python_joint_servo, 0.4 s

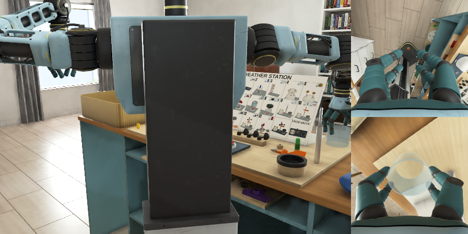R joints 55 84 -76 53 -80 71 51, 347 -691 937, 0 0 -100, -10 100 0, 73, tips 19 -44 131, 19 45 132, -19 44 132, -19 -43 131. L joints 98 83 -73 118 -76 111 -5, 369 353 1190, 0 0 -100, 73 -68 0, 27, tips 19 22 131, 19 -21 131, -19 -22 131, -19 22 131. Torso joints 787. Base. Camera -775 112 1292, 96 -12 -23, -13 -99 -2
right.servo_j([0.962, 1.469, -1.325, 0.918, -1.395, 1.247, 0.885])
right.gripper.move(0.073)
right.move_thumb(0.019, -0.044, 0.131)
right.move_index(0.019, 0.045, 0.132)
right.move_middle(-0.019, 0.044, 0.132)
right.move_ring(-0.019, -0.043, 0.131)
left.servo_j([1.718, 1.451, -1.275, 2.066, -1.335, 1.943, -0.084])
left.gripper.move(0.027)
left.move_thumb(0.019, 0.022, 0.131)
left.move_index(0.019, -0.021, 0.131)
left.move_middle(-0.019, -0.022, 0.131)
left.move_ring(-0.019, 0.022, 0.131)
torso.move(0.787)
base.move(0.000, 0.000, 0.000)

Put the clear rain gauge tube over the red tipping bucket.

right.servo_j([1.028, 1.745, -1.257, 1.356, -1.436, 1.371, 0.825])
right.gripper.move(0.059)
right.move_thumb(0.018, -0.035, 0.131)
right.move_index(0.019, 0.026, 0.131)
right.move_middle(-0.019, 0.026, 0.131)
right.move_ring(-0.019, -0.024, 0.130)
left.servo_j([1.719, 1.454, -1.274, 2.068, -1.334, 1.943, -0.084])
left.gripper.move(0.028)
left.move_index(0.019, -0.022, 0.131)
